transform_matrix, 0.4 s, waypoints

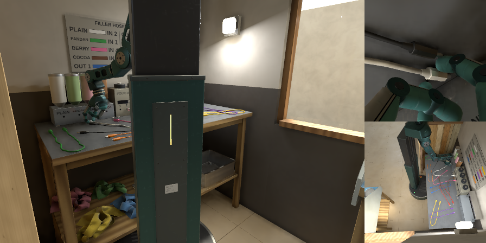R 397 283 12, 23 36 -91, 50 76 42, 34, tips 0 29 107, 20 12 152, -21 12 152. Base. Camera -789 169 298, 92 -31 -25, -32 -95 1
matrix: -0.835 0.499 0.230 0.397 0.550 0.756 0.355 0.283 0.003 0.423 -0.906 0.012; gripper: 0.034; thumb: 0.000 0.029 0.107; index: 0.020 0.012 0.152; middle: -0.021 0.012 0.152
base: 0.000 0.000 0.000

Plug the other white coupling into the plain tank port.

matrix: -0.835 0.499 0.230 0.397 0.550 0.756 0.355 0.283 0.003 0.423 -0.906 0.013; gripper: 0.008; index: -0.006 -0.004 0.137; middle: 0.006 -0.004 0.137
